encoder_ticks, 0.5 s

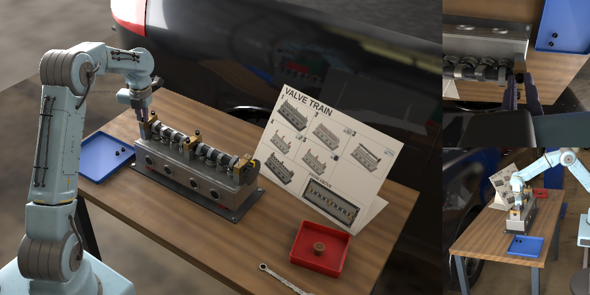R joints -27 34 -10 88 -12 69 159, 579 197 192, 0 0 -100, -30 95 0, 12. Torso joints 493. Base. Camera -224 -666 1030, 63 44 -64, 57 -82 0
1736,2437,1931,3045,1908,2831,3859,12,493,0,0,2048

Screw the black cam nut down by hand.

1734,2437,1928,3049,1912,2827,3869,27,493,0,0,2048
